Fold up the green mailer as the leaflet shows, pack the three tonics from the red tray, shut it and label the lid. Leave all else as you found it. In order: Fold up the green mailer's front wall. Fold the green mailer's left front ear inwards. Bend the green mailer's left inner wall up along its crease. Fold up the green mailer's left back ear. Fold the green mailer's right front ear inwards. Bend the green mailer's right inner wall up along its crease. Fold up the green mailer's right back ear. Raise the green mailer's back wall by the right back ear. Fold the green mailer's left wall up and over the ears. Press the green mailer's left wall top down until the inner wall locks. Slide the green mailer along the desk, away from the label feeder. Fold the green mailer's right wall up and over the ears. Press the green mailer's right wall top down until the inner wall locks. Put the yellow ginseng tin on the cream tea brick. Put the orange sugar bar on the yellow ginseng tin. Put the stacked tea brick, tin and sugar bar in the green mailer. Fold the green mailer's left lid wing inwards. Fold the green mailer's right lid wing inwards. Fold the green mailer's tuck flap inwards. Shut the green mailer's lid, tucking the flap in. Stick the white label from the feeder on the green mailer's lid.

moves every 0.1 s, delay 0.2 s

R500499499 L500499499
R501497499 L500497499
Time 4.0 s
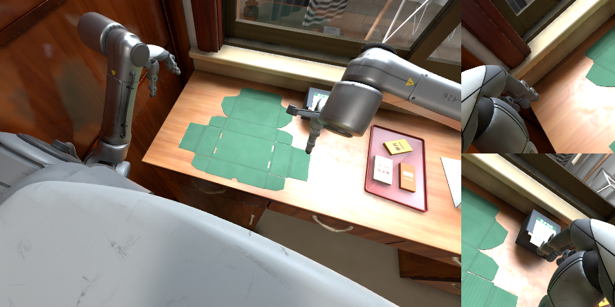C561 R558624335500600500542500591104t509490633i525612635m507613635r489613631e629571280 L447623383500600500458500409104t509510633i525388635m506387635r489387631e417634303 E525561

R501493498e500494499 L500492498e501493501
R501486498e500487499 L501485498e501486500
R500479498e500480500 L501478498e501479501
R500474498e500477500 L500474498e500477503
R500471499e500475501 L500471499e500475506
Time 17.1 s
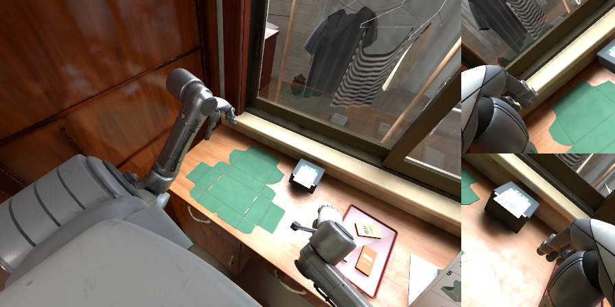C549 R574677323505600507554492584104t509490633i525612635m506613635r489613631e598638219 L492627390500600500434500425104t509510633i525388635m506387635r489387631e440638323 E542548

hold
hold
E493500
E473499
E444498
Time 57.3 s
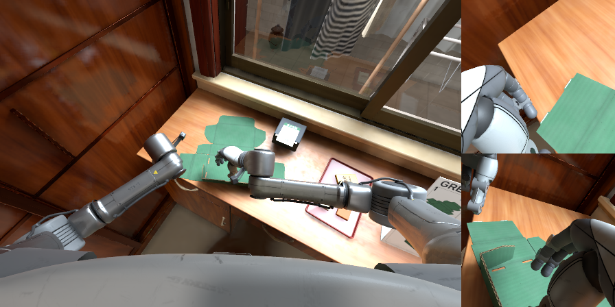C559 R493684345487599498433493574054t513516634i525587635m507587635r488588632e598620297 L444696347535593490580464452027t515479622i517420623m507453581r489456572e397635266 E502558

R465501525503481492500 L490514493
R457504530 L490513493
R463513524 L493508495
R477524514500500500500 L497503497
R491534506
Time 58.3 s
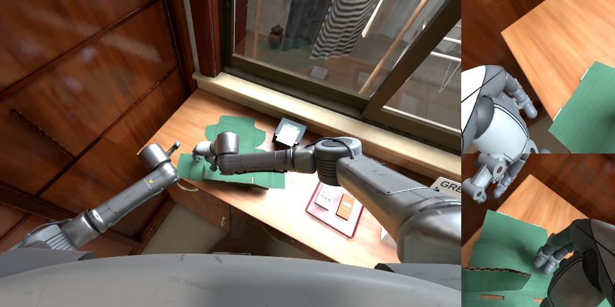C559 R473704360500600500414501552059t513514634i525589635m507588635r488589631e567616312 L439703344535593490580464452027t515479622i517420623m507453581r489456572e395635261 E502558

R501509498
hold
Rt500501500m500502501
Ri501502501m500503501
hold
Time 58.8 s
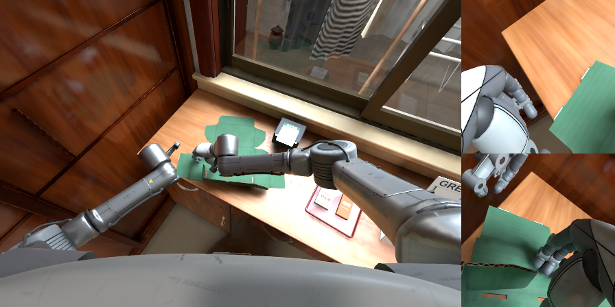C559 R473705361500600500414500552058t512512634i524587635m507587635r488589631e565616312 L438703345535593490580465451027t515479622i517420623m507453581r489456572e395635262 E502558

Rt500502500m500504501
hold
Ri501503500m500504501 L500498499
Rt500503500
Ri501504500
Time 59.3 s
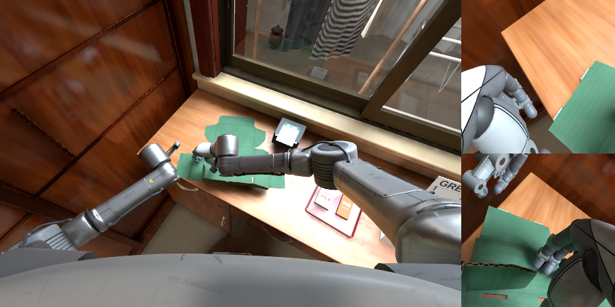C559 R473705361499600500414499552059t512512634i524587636m507588635r488589631e565617312 L438703345535593490580465451027t515479622i517420623m507453581r489456572e395635262 E502558

R502509498
hold
L502503500
Rt501503500i501504500m499504501 L506512498500499500500e506503502
L510518497500498500500e510505502
Rt501504500i502505500 L512513497500498500500
L513503498
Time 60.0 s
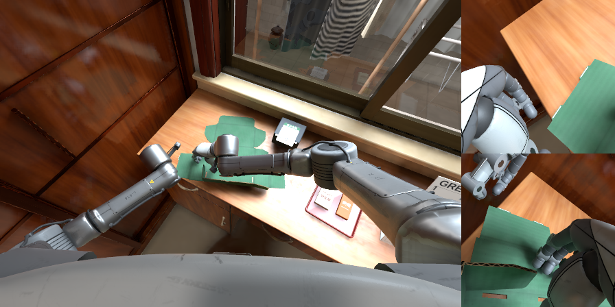C559 R473705361500600501414499552059t512512634i525587635m507588635r488589631e565617312 L440706344535593490580465452027t515479622i517420623m507453581r489456572e397636262 E502558

Rt501504501i501504501 L510497499
L508493500
L506488501
Rm500504501 L507483504
Rt501505500i500503500 L512481507499501498500i501504500
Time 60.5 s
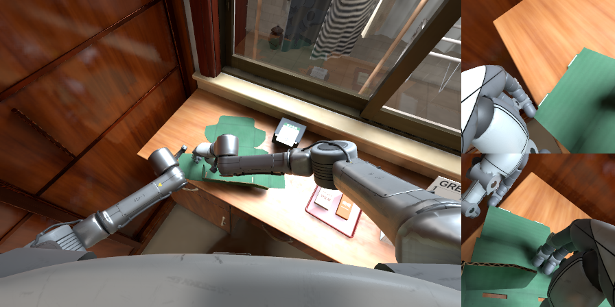C559 R473705361500600500414500552060t512513634i526589636m506589635r488589631e565616312 L445706344535593491581465453028t515479622i516417624m507453581r489456572e400637263 E502558

Rm501504501 L516480510498501497500i501505499
L520480512498501496500i501507499
Ri500502500m501503501 L525482514498501495500i501509498e510498520
Rt501504500i501502500 L529485515498502494500i502513498
Rt501507499i500497500m501499500 L531489515497503494500i503517498
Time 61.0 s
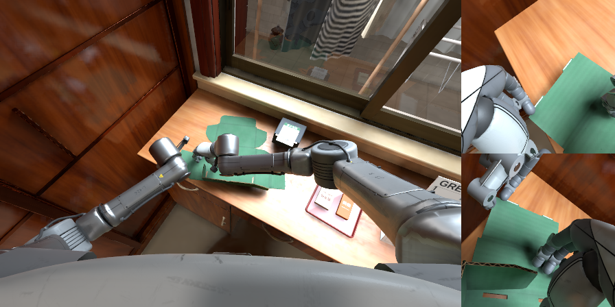C559 R474705362500600501415500552062t512512634i524589635m506590635r488589631e566616313 L450697347538592489580461455031t515479622i515410625m507453581r489456572e403637269 E502558

Rt501514499i500494500m500497500 L530495511498503494500i503517498
Rt501520497i500490499m500495499 L525500511i502512499
Rt501517498 L500499509500502499500i501507499
Rt501512499i500494500m501500500 L483495507502501502500i501508499
Rt500507500i500499500 L471494506503500505500
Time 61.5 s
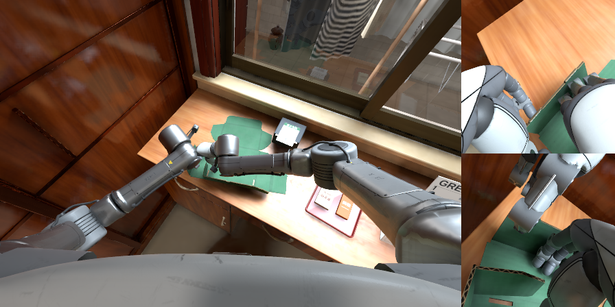C559 R473705361500600500415499552054t513515633i525585635m506584635r488589631e565617312 L460693353543589486578455455026t515479622i517421623m507453581r489456572e407637275 E502558

Rt500503501i500502501m500502501 L473494504503500505500i500501500
Rt500501501m500503501 L484496502502500503500i500498501
Ri501504501 L495498501i499494501
Rt499500500i501505501 Li499493501
hold
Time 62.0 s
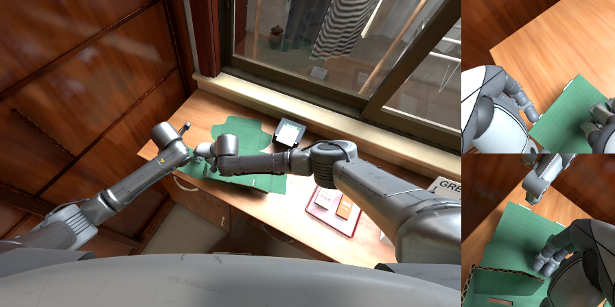C559 R473705361500600500414500552050t513517634i524581635m506584635r488589631e565616312 L450690355538592489580462453023t515479622i518426623m507453581r489456572e403635274 E502558

R504506499500501500500t500498500i501506500m500503500 L501499504500500501500e501497508
R511497503500506500500e509501499 L505496519499500501500e508494522
R522489506500510500500 L509493532498500501500e516492534
R539488502500510500500i500501500m500500501r500498500 L512492538498499502500e522490539
R554494494500510500500t500498500i500501500m500501500r501500500 L516495536498497502500e527489538
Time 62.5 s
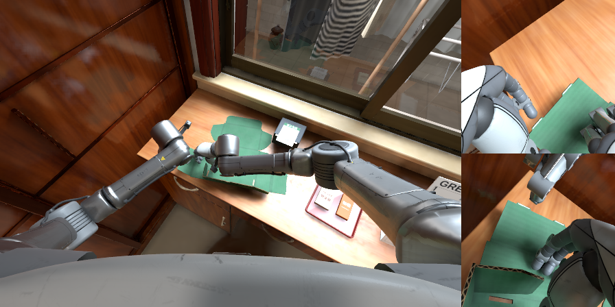C559 R476704362500600500417500556055t513516634i525587635m506587635r488589631e570616312 L451690360537592489580462454026t515479622i517420624m507453581r489456572e406633281 E502558

R560497489500510501500m500501500r500501500 L521501532498494502500
R558499488500509500500m500501500r500501500 L524507529498492503500
R554502490500508500500 L525511527498492503500
R545505493500507500500 L524516523499493502500
R526508496 L520525511500495501500
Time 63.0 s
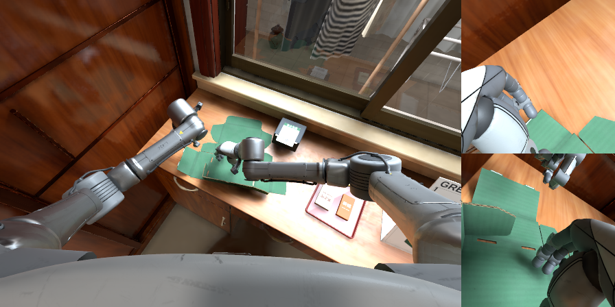C559 R502701359500600500428500570058t513514634i525588635m506589635r489589631e594619300 L460691378535593486585463463026t515479622i517420624m507453581r489456572e423628299 E502558

R509510497 L515529500501498501500
R500511498 L507519497
R498510498
hold
Ri500501501
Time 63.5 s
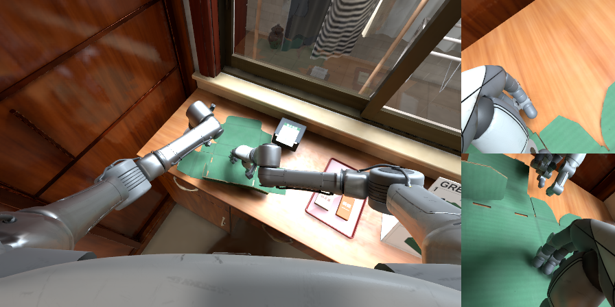C559 R511705358500600500431500573059t512512634i525588635m506587635r489589631e598621297 L467701382534593488588464468026t515479622i517420624m507453581r489456572e433628302 E502558

hold
Rm501502501
Rt500503501
Rm501502501 L499500499
Ri500502501m500503501
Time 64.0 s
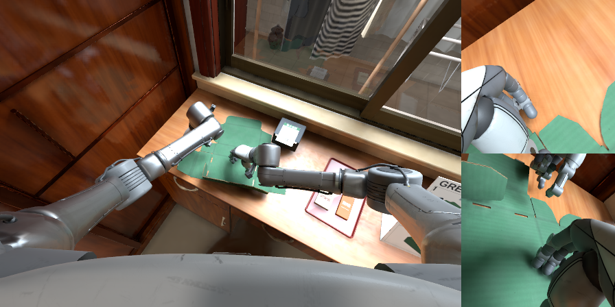C559 R511705359499600501431499573059t512512634i525587635m507587635r489589631e598621297 L467701383534593488588464468026t515479622i517420624m507453581r489456572e433628302 E502558

Rt501503500i500503500 L498500500
hold
Rt501504500
hold
Ri500503500 L500500499
Rt501504500 L502506499
Rt501505500i501504500 L504514499500501500500
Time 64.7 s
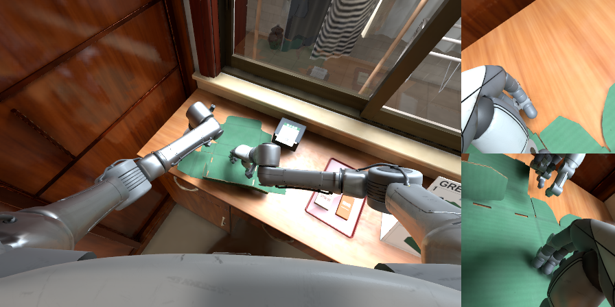C559 R511705359500600500431500573060t512512634i525587635m507588635r489589631e598621297 L467701383534593488588464468026t515479622i517420624m507453581r489456572e433628302 E502558

L506513499
L508506498
L509501497
R501509498500501500500 L508500497
Rt501506500 L506499498
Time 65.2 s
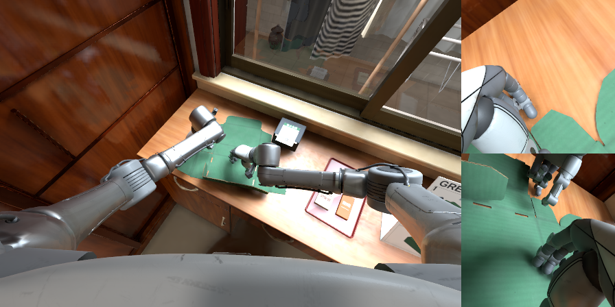C559 R511705359500600500431500573060t512512634i525589635m507588635r489589631e598621297 L470706382534593488587464467026t515479622i517420624m507453581r489456572e437628302 E502558

L503496499
Ri500502501m500503501 L503493499e497497503
R500509498 L503490499i500504499
Ri499502501 L504487499i501505499
Rt501507500i499502500 L505485498499500499500i501506499
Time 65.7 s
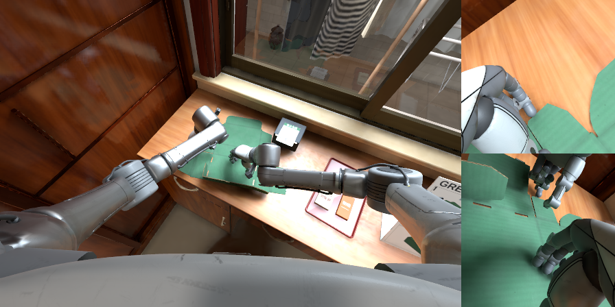C559 R511705359500600501431500573060t512512634i525589635m507588635r489589631e598621297 L472704382533594488588465467029t515479622i516416624m507453581r489456572e436628303 E502558

L505489499i501507499
Rm500502501 Li501508499
Li501508499
Ri499501500 L502500499i501508499
Rt501508499 Li501509498
